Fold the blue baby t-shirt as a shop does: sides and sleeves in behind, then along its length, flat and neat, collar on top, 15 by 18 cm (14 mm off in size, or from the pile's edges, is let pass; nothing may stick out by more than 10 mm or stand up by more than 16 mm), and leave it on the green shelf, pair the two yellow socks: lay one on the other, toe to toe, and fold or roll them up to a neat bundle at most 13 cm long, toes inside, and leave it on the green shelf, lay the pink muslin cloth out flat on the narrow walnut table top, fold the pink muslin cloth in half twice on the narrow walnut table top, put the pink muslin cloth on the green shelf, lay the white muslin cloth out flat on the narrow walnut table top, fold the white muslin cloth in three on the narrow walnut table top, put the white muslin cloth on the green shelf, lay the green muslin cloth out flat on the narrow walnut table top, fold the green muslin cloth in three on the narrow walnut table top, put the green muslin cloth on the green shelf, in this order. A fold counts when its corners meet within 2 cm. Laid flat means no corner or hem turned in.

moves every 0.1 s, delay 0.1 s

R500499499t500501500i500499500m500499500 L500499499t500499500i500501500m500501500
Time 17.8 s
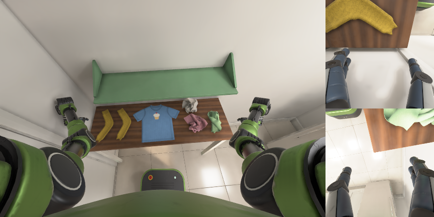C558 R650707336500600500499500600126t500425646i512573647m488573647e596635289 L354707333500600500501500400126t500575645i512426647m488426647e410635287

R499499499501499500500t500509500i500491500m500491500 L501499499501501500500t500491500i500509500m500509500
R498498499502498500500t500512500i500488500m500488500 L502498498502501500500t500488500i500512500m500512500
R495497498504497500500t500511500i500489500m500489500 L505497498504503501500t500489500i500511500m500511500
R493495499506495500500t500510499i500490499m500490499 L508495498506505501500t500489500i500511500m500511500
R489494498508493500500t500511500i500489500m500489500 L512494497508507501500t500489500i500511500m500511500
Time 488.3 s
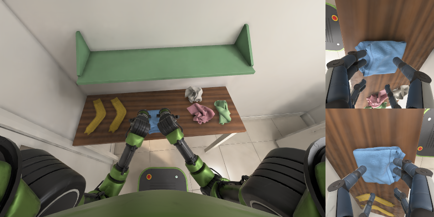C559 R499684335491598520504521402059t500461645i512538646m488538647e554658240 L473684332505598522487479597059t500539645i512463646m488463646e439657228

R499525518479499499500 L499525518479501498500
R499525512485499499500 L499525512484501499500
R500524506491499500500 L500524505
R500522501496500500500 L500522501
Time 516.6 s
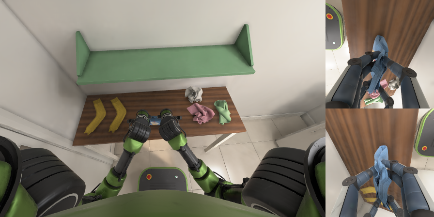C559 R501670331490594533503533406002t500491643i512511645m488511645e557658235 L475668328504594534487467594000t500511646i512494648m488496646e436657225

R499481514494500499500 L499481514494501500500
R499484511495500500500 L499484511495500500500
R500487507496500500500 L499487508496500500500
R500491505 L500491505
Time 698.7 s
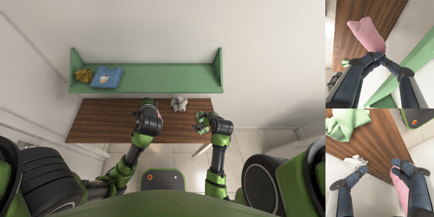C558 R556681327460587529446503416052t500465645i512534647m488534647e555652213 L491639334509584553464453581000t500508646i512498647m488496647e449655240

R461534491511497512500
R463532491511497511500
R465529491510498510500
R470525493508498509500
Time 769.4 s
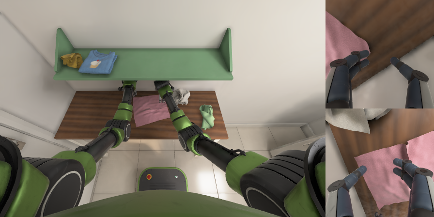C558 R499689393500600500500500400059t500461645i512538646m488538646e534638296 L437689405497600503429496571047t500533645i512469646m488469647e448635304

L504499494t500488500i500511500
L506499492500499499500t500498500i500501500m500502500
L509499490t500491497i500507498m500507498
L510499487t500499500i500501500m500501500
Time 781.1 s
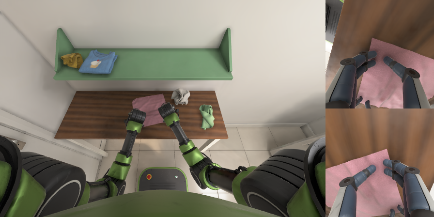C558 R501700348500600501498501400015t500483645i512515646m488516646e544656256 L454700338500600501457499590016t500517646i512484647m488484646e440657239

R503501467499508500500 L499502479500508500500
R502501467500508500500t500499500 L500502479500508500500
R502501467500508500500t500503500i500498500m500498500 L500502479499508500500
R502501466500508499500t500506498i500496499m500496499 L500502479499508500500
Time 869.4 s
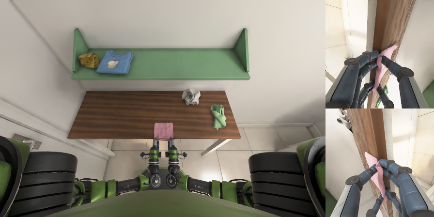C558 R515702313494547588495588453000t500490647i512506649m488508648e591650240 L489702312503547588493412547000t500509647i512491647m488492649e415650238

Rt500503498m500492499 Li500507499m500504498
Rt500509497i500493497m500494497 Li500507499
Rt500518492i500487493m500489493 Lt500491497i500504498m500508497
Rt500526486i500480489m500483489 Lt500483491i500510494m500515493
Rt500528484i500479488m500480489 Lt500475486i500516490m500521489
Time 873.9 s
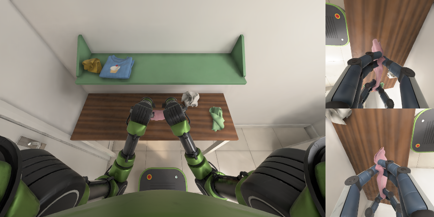C558 R512656342492596526496526403000t500492645i512504648m488506647e556654251 L487655342509596526496475597000t500508646i512497646m488496647e450654247

R501471499e500472501 L499472499e500472501
R501471499e500472500 L499472499e500472500
R501471499e500472500 L499472499e500472500
R501472499e500472500 L499472499e500472500
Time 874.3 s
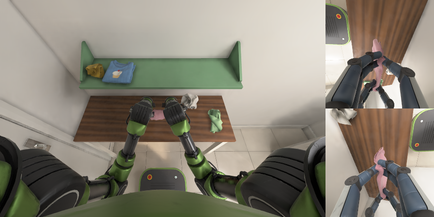C558 R510655341491596526497526403000t500492645i512504648m488506647e555654251 L485655341509596526495475597000t500508646i512497646m488496647e449654246

R501473499e500472500 L499473499e500472500
R501472499e500472500 L500472499e500472500
R501471499e500472500 L500471499e500472500
R501471499e500472500 L499472499e500472500
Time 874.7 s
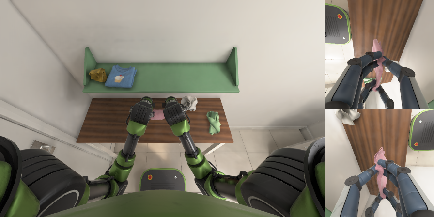C559 R511650342491596526497526403000t500492645i512504648m488506647e556650252 L486650342509596526495475597000t500508646i512497646m488496647e450650247

R501471499e500472500 L499472499e500472500
R501472499e500472500 L499472499e500472500
R501472499e500472500 L499472499e500472500
R501471499e500472500 L499471499e500472500
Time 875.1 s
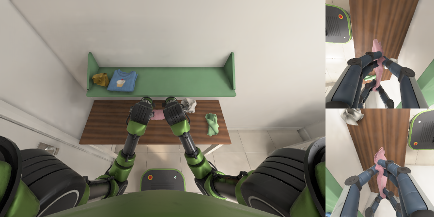C559 R508655342492596526496526403000t500492645i512504648m488506647e552654251 L483655342509596526496475597000t500508646i512497646m488496647e446654247

R501471499e500472500 L499472499e500472500
R501471499e500472500 L499472499e500472500
R501472499e500472500 L499472498e500472500
R501473499e501472499 L499473498e500472499
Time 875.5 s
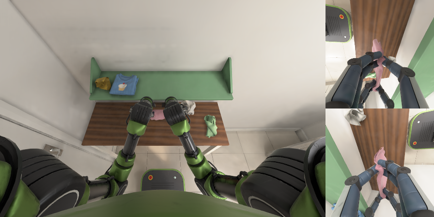C558 R511654344492596526495526403000t500492645i512504648m488506647e555654253 L486654345509596526496475597000t500508646i512497646m488496647e448654250

R501476499e502472497 L500476498e498472497
R501482498e503476496 L500482499e498476496
R501489498e502484497 L499489499e498484497
L499495499
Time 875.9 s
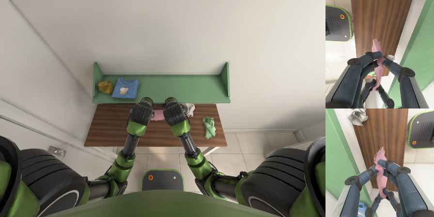C558 R509658341492596526495525403000t500492645i512504648m488506647e553655249 L484658341509596526496475597000t500508646i512497646m488496647e446655245

hold
hold
R501498500
R501497500 L499498499
R500496500 L499497500
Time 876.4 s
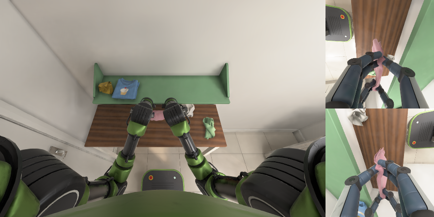C558 R506664342492596526495525403000t500492645i512504648m488506647e550661249 L480663342509596526496475597000t500508646i512497646m488496647e442661246

R500493501 L498494501
R499490503 L497491503
R498486506499500500500 L496488505499500500500
R497483508 L495484507
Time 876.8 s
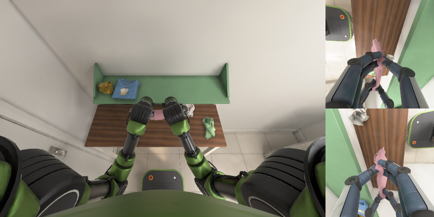C558 R505661343492596526495525403000t500492645i512504648m488506647e548660252 L480661343509596526496475597000t500508646i512497646m488496647e443661248

R497480510 L495480510
R497477512499500500500 L496477512499500500500
R498474513498501500500 L497475513498500500500
R500473514497501500500 L498474514497500500500
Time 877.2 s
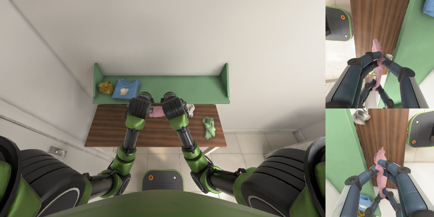C558 R504654347492597524495523403000t500492645i512504648m488506647e544659259 L479654347509597523497477597000t500508646i512497646m488496647e447660255

R501476516496500500500 L499476516496500501500
R501482520496500500500 L499482520496500501500
R501489523497500500500 L500489523496500500500
R502493527497500500500 L500494526497499500500
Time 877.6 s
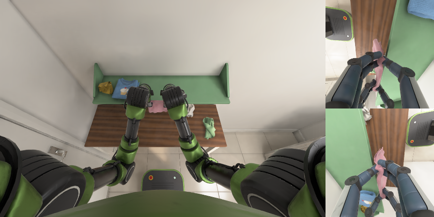C558 R504649353491598520495519402000t500493645i512504648m488506647e539657269 L479649354509598519497481598000t500508646i512497646m488496647e451658266

R501497529497500500500 L499497528497499500500
R501498530496500500500 L500499529496500500500
R501500529495500500500 L499500530495500500500
R501502529495500500500 L499502530495500500500
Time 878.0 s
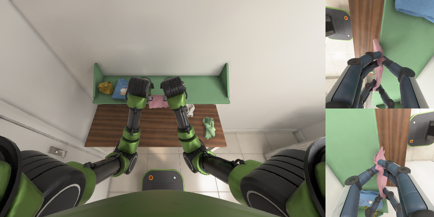C559 R507642362491598516496515401000t500493645i512504648m488506647e540647278 L481642362509598515496485599000t500508646i512497646m488496647e456648276

R501504529494500500500 L500504529494500500500
R502505529494500500500 L500506528494500500500
R502506528494500500500 L500507528494500500500
R502507528493500500500 L500508528494500500500
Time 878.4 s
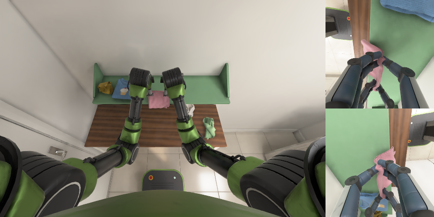C559 R507644371492599509496508400000t500493645i512504648m488506647e538643286 L481644371509599508497492600000t500508646i512497646m488496647e457645285

R501508528493500500500 L500508528493500500500
R501508528492500500500 L499509528492500500500
R501509528492500500500 L499510528492500500500
R501510528492500500500 L499511527492500500500
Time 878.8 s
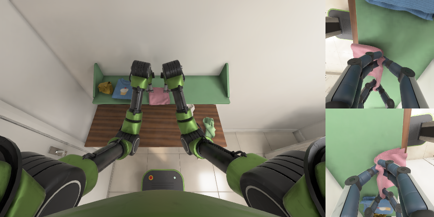C559 R507647380492600500497500400000t500493645i512504648m488506647e537638294 L481647380509600500497501600000t500508646i512497646m488496647e458640293

R501510527492500500500 L500511527492500500500
R501510527491500500500 L500510527491500500500
R502509526490500500500 L500510526490500500500
R502509525490500501500 L500509525490500500500
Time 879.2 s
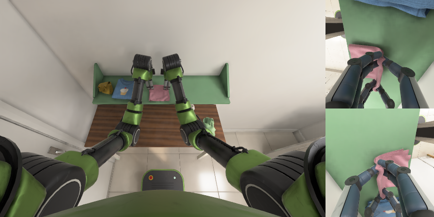C559 R507651388492599490497489401000t500493645i512504648m488506647e536632303 L481650388509599489497511599000t500508646i512497646m488496647e459634302

R501508523490500501500 L500509522490500500500
R501507519491500500500 L500507519491500500500
R501505515493500500500 L500506515493500500500
R501503510495500500500 L500504510495500500500
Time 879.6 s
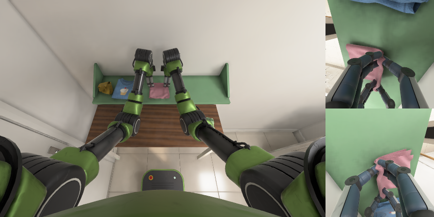C559 R507653395491597479497479402000t500493645i512504648m488506647e535624310 L481653395509597479498522598000t500508646i512497646m488496647e460627310

R501501506497500500500 L499502506497500500500
R501500503498500500500
hold
hold
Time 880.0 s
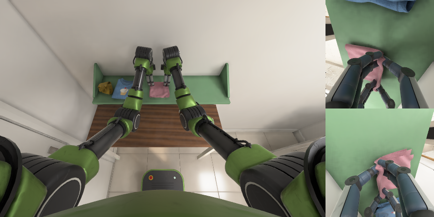C559 R507654396491597476497475403000t500493645i512504648m488506647e535621313 L481654396509597476498524597000t500508646i512497646m488496647e460624312

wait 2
R501497499501500500500 L500499499
R501495499502500500500 L500497499501500500500
R501492498503500500500 L500493498503500500500
R502489498504500500500 L500490498504500500500
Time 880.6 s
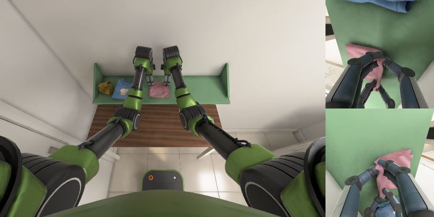C559 R507653396491597476498476403000t500493645i512504648m488506647e535621313 L481653397509597476498524597000t500508646i512497646m488496647e460624312

R501485498506501500500 L500486498506500500500
R501482498507501500500 L500482498507500501500
R501478498508501500500 L500479498508499501500
R501476498509501500500 L500477497509499501500
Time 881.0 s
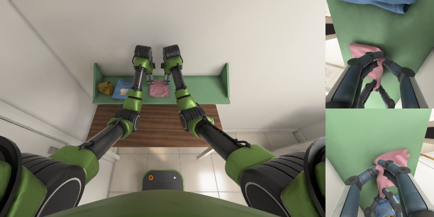C559 R507649396491598482497482402000t500493645i512504648m488506647e535623311 L481649397509598482498518598000t500508646i512497646m488496647e460626311

R501474499509500500500 L500476498509499500500
R501475500509500499500 L500475499509500500500
R501475502509500499500 L500475502509500500500
R501475504509501500500 L500475505509500500500
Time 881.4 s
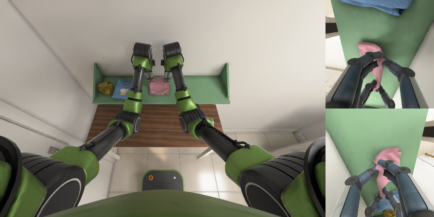C559 R507641397491599492497492400000t500493645i512504648m488506647e534624310 L481641397509599492497508600000t500508646i512497646m488496647e460627310

R501475506509501500500 L499475507509499500500
R501475508509501500500 L500475509509499500500
R501475509509501500500 L500476509509499500500
R501475509509501500500 L500476509509499500500
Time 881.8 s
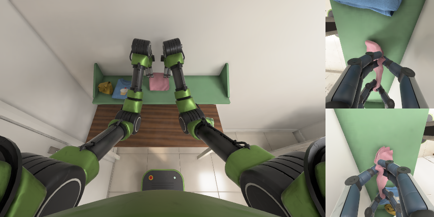C559 R507634399491600501496501400000t500493645i512504648m488506647e534624311 L481634400509600501497499600000t500508646i512497646m488496647e461626311

R501476510509501500500 L499477509509499500500
R501477510509500500500 L499477510509499500500
R501478510509500500500 L500479510509500500500
R501480510509500500500 L500481510509500500500
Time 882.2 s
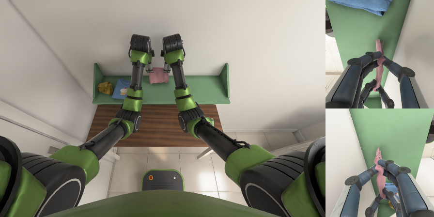C559 R507627403491599511496511401000t500493645i512504648m488506647e533622312 L481627403509599511496489599000t500508646i512497646m488496647e461625312

R501483509507501500500 L500484509507500500500
R501486507506501500500 L500486508506499500500
R501489505 L500490506505499500500
R501493503503500500500 L500493504
